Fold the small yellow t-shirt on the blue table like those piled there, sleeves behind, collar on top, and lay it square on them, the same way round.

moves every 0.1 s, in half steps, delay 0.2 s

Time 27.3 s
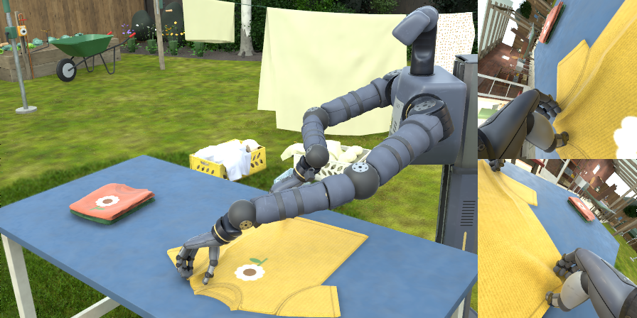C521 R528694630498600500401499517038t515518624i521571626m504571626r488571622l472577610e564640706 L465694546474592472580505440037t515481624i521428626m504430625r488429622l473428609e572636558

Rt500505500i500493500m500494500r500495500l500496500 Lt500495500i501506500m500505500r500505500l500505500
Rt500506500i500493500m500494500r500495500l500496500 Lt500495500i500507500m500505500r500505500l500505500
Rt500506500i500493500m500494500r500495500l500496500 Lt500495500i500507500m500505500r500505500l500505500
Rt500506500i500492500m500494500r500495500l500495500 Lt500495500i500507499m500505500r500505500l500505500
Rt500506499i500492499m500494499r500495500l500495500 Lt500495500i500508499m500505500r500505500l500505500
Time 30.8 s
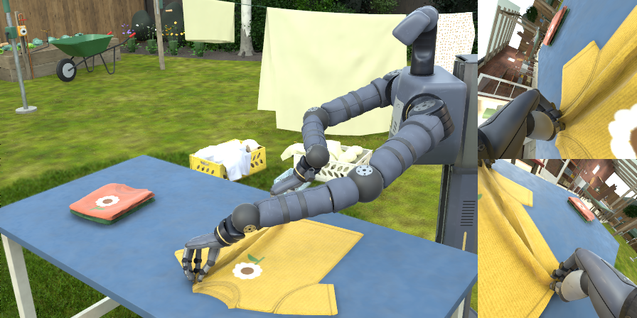C521 R528694630498600500401498517000t515537624i522549625m504549625r488547622l473549610e564640706 L465693546470592476580511441000t516462625i522449626m503451626r488453622l472451609e574638556

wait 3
R498502501 L500504500
R498492501e500488500 L500494500e499484498
R498474501e500470500 L499476498e498468501
R500458500e500458500 L499458498e498456501
R503448501e498452501 L501446502e499452498
R503446501e498452501 L501444502e501452497
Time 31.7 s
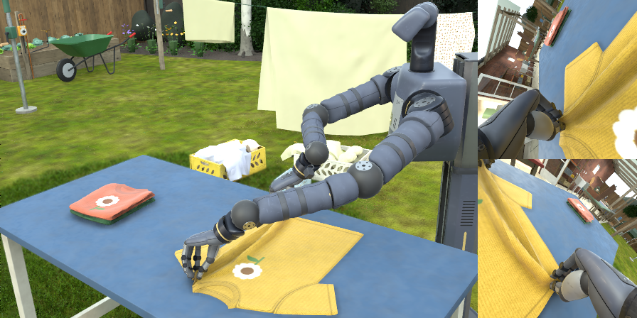C521 R527690629498600500401499517000t515537624i522549625m504548625r488547622l473549610e564637706 L465690546470592476580510441000t516462625i522449626m503451626r488453622l472451609e574634556

R500450500e500454500 L500452500e501456497
R500458500e500460500 L500460500e500460500
R500464500e500462500 L500464500e501462502
R500474500e502464499 L500472500e498466505
R501488502 L500486500e498480505
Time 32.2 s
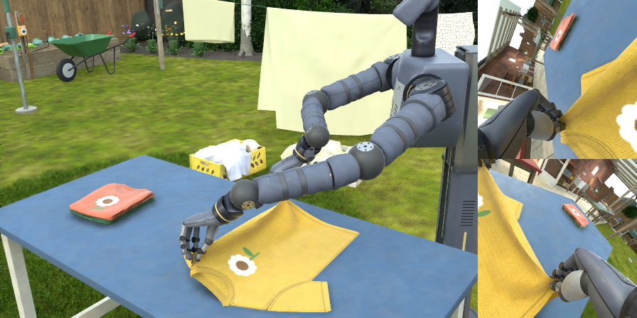C521 R527676629498600500401498517000t515537624i522549625m504548625r488547622l473549610e564625706 L465677546470592475580510441000t516462625i522449626m503451626r488453622l472451609e574622556

hold
L500502500
hold
hold
hold
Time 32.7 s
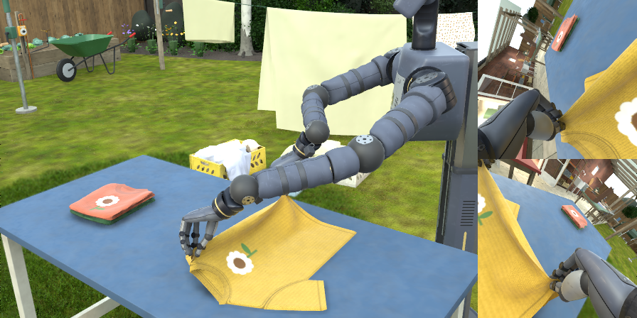C521 R527674630498600500401498517000t515537624i522549625m504548625r488547622l473549610e564620706 L465674546470592475580510441000t516462625i522448626m503451626r488453622l472451609e574617556

hold
hold
hold
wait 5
R502494499 L502494499
R504490498500498500500 L505488498502500499500
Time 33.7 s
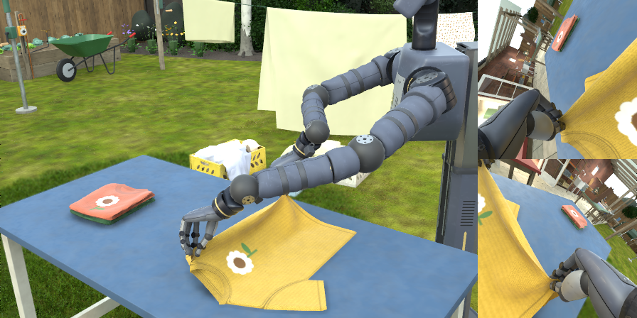C521 R527674630498600500401498517000t515537624i522549625m504548625r488547622l473549610e564620706 L465674546470592475580510441000t516462625i522449626m503451626r488453622l472451609e574617556

R505484498 L508484494502498499500
R505480498501498502500 L510482493
R507476497 L514478492500498500500
R507474497500498500500 L516474491502498499500
R510472498500498500500 L517470488502498499500
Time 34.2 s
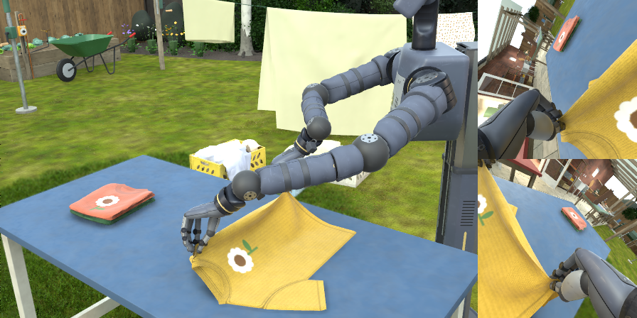C521 R528670629498600500401498515000t515537624i522549625m504548625r488547622l473549610e563619706 L467671545470592476580511442000t516462625i522449626m503451626r488453622l472451609e576616554

R510468498501496502500 L519466488502496499500
R507462497501496502500 L521462489502496499500
R509460496500496500500 L524458485503496497500
R511460495500494500500 L526458484503494497500
R510456498501494502500e494472501 L528456483504494498500
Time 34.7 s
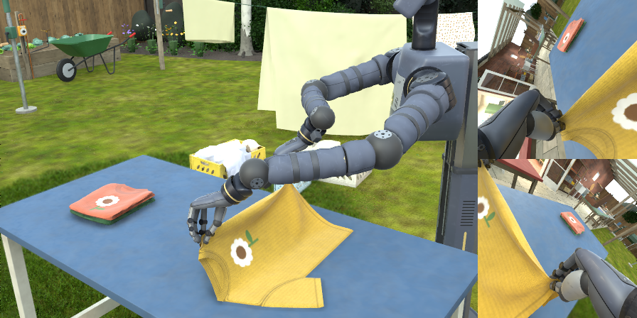C521 R531662628497600500401497513000t515537624i522549625m504548625r488547622l473549610e562615706 L472662541472593476582511444000t516462625i522449626m503451626r488453622l472451609e582612547

R508456499501494502500e492458501 L528456483504494498500
R508456499500494500500e492452506 L528456483504494498500
R508458499500494500500e493456505 L528458483503494497500
R508458499501494502500e495456504 L530458483503492497500
R506458499501494502500e496452506 L530458485504492498500
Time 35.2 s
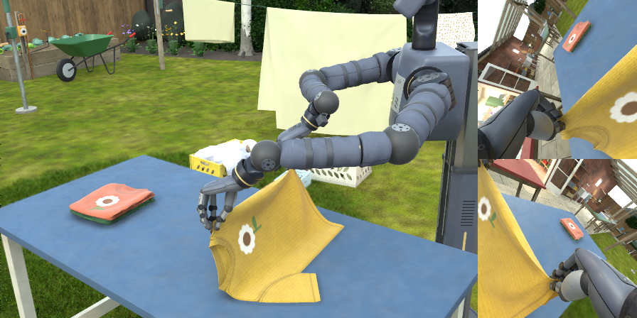C521 R533650627496600500400496507000t515537624i522549625m504548625r488547622l473549610e561606706 L480650537475594478586511450000t516462625i522449626m503451626r488453622l472451609e589607541

R506460499500492500500e497462508 L530458485505494498500e526476484
R506460499500492500500e499472507 L530458485505492498500e522478486
R504460500498492501500e499466507 L531460486504492498500
R503462501500492500500e500454511 L531462486504492498500
R501460502500492500500e501458508 L533460486505492498500
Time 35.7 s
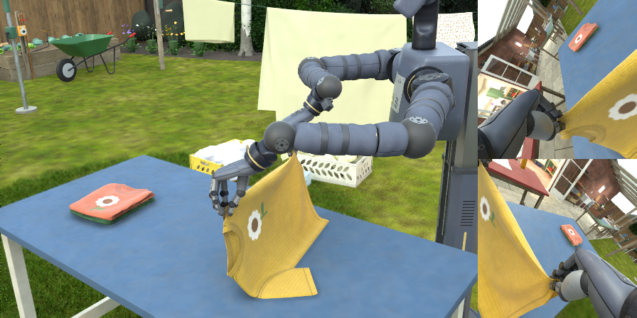C521 R535639626495600500400495500000t515537624i522549625m504548625r488547622l473549610e560595707 L488639532479596480589511456000t516462625i522449626m503451626r488453622l472451609e597601536

R501462502500492500500e501472508 L535462485505490498500
R501460502498492501500e502466510 L533460486505490498500
R501462502500490500500e504458509 L536462487505490498500
R499462503501490502500e504466514 L536462488505490498500
R497464503501490502500e503474512 L538462488505490498500
